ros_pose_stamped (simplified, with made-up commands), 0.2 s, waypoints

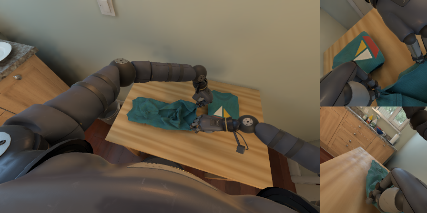R 340 -116 841, -1 38 -93, -2 93 38, 0, tips 9 56 118, 20 38 120, 3 59 130, -13 47 122, -28 49 109. L 497 -124 841, 1 20 -98, 4 98 20, 0, tips 15 -43 124, 22 -52 126, 3 -46 124, -13 -47 122, -28 -49 109. Camera 115 14 1430, 48 11 -87, 22 -98 0
right_pose: {position: {x: 0.3398, y: -0.1157, z: 0.8415}, orientation: {x: 0.013, y: -0.981, z: -0.192, w: 0.002}}
right_gripper: {position: 0.0000}
right_thumb: {thumb_x: 0.0093, thumb_y: 0.0563, thumb_z: 0.1184}
right_index: {index_x: 0.0198, index_y: 0.0377, index_z: 0.1204}
right_middle: {middle_x: 0.0032, middle_y: 0.0592, middle_z: 0.1297}
right_ring: {ring_x: -0.0126, ring_y: 0.0471, ring_z: 0.1219}
right_little: {little_x: -0.0276, little_y: 0.0492, little_z: 0.1093}
left_pose: {position: {x: 0.4975, y: -0.1235, z: 0.8409}, orientation: {x: 0.022, y: 0.995, z: 0.101, w: 0.003}}
left_gripper: {position: 0.0000}
left_thumb: {thumb_x: 0.0151, thumb_y: -0.0425, thumb_z: 0.1237}
left_index: {index_x: 0.0223, index_y: -0.0516, index_z: 0.1261}
left_middle: {middle_x: 0.0031, middle_y: -0.0456, middle_z: 0.1244}
left_ring: {ring_x: -0.0126, ring_y: -0.0473, ring_z: 0.1218}
left_little: {little_x: -0.0279, little_y: -0.0490, little_z: 0.1090}

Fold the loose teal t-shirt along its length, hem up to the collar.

right_pose: {position: {x: 0.3389, y: -0.1280, z: 0.8179}, orientation: {x: 0.008, y: -0.981, z: -0.196, w: 0.002}}
right_thumb: {thumb_x: 0.0198, thumb_y: 0.0813, thumb_z: 0.1021}
right_index: {index_x: 0.0181, index_y: 0.0263, index_z: 0.1141}
right_middle: {middle_x: 0.0049, middle_y: 0.0382, middle_z: 0.1187}
right_ring: {ring_x: -0.0126, ring_y: 0.0470, ring_z: 0.1219}
right_little: {little_x: -0.0275, little_y: 0.0494, little_z: 0.1093}
left_pose: {position: {x: 0.4980, y: -0.1356, z: 0.8177}, orientation: {x: 0.022, y: 0.995, z: 0.100, w: 0.004}}
left_thumb: {thumb_x: 0.0209, thumb_y: -0.0811, thumb_z: 0.1002}
left_index: {index_x: 0.0176, index_y: -0.0246, index_z: 0.1118}
left_middle: {middle_x: 0.0053, middle_y: -0.0364, middle_z: 0.1184}
left_ring: {ring_x: -0.0126, ring_y: -0.0480, ring_z: 0.1218}
left_little: {little_x: -0.0278, little_y: -0.0496, little_z: 0.1089}
